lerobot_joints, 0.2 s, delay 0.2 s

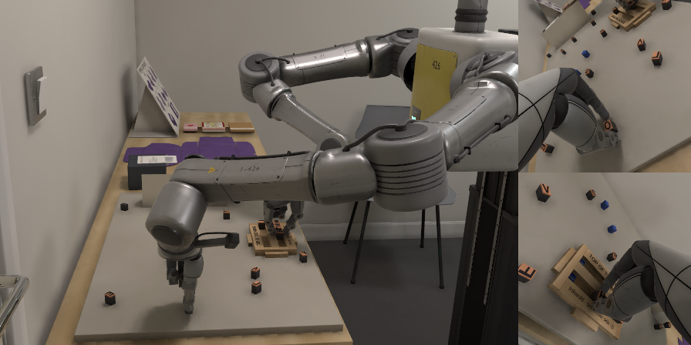R joints 82 19 -106 128 44 -106 125, 446 10 48, 0 -32 -95, 100 1 0, 3, tips 16 38 135, 17 66 136, 7 48 74, -11 44 65. L joints 61 60 -68 82 118 -61 -70, 652 294 40, 0 0 -100, 2 100 0, 11, tips 15 -31 135, 16 -70 136, 7 -47 80, -10 -44 71. Torso joints 718. Base. Camera 646 1223 577, -11 -95 -31, -99 11 3
{"right_j1.pos": 82.0, "right_j2.pos": 19.3, "right_j3.pos": -105.8, "right_j4.pos": 128.4, "right_j5.pos": 44.5, "right_j6.pos": -106.5, "right_j7.pos": 125.4, "right_grip.pos": 3, "right_thumb_x.pos": 16.4, "right_thumb_y.pos": 38.0, "right_thumb_z.pos": 134.9, "right_index_x.pos": 16.9, "right_index_y.pos": 66.0, "right_index_z.pos": 135.9, "right_middle_x.pos": 6.9, "right_middle_y.pos": 47.6, "right_middle_z.pos": 73.6, "right_ring_x.pos": -11.1, "right_ring_y.pos": 44.2, "right_ring_z.pos": 65.4, "left_j1.pos": 60.7, "left_j2.pos": 59.9, "left_j3.pos": -68.2, "left_j4.pos": 81.9, "left_j5.pos": 118.4, "left_j6.pos": -61.0, "left_j7.pos": -70.2, "left_grip.pos": 11, "left_thumb_x.pos": 15.3, "left_thumb_y.pos": -31.1, "left_thumb_z.pos": 134.7, "left_index_x.pos": 16.4, "left_index_y.pos": -70.0, "left_index_z.pos": 135.7, "left_middle_x.pos": 7.0, "left_middle_y.pos": -47.2, "left_middle_z.pos": 80.1, "left_ring_x.pos": -10.5, "left_ring_y.pos": -43.7, "left_ring_z.pos": 70.9, "t1.pos": 717.5, "forward.pos": 0.0, "left.pos": 0.0, "turn_left.pos": 0.0}

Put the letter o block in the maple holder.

{"right_j1.pos": 82.5, "right_j2.pos": 19.3, "right_j3.pos": -106.1, "right_j4.pos": 128.4, "right_j5.pos": 44.8, "right_j6.pos": -105.9, "right_j7.pos": 125.7, "right_grip.pos": 1, "right_thumb_x.pos": 16.4, "right_thumb_y.pos": 39.0, "right_thumb_z.pos": 134.9, "right_index_x.pos": 16.9, "right_index_y.pos": 67.0, "right_index_z.pos": 135.9, "right_middle_x.pos": 6.8, "right_middle_y.pos": 47.5, "right_middle_z.pos": 74.2, "right_ring_x.pos": -11.1, "right_ring_y.pos": 44.3, "right_ring_z.pos": 65.7, "left_j1.pos": 60.7, "left_j2.pos": 60.0, "left_j3.pos": -68.2, "left_j4.pos": 81.9, "left_j5.pos": 118.4, "left_j6.pos": -61.0, "left_j7.pos": -70.2, "left_grip.pos": 2, "left_thumb_x.pos": 16.3, "left_thumb_y.pos": -38.1, "left_thumb_z.pos": 134.7, "left_index_x.pos": 16.4, "left_index_y.pos": -64.0, "left_index_z.pos": 135.7, "left_middle_x.pos": 6.9, "left_middle_y.pos": -47.1, "left_middle_z.pos": 79.9, "left_ring_x.pos": -10.5, "left_ring_y.pos": -43.8, "left_ring_z.pos": 70.7, "t1.pos": 716.9, "forward.pos": 0.0, "left.pos": 0.0, "turn_left.pos": 0.0}
